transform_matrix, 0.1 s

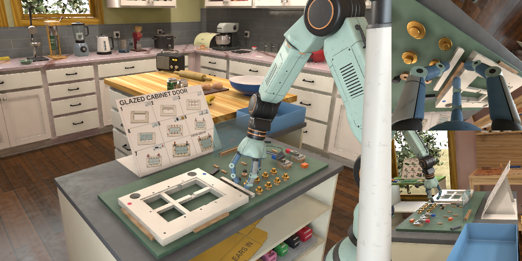R 380 4 57, 1 25 -97, 1 97 25, 33, tips 0 -24 147, 22 13 147, -21 12 147. Base. Camera -227 728 586, 71 -60 -35, -64 -77 0
matrix: -1.000 0.005 0.005 0.380 0.007 0.969 0.248 0.004 -0.004 0.249 -0.969 0.057; gripper: 0.033; thumb: 0.000 -0.024 0.147; index: 0.022 0.013 0.147; middle: -0.021 0.012 0.147
base: 0.000 0.000 0.000

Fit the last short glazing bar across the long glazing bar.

matrix: -1.000 0.007 0.005 0.379 0.008 0.969 0.248 0.005 -0.003 0.248 -0.969 0.055
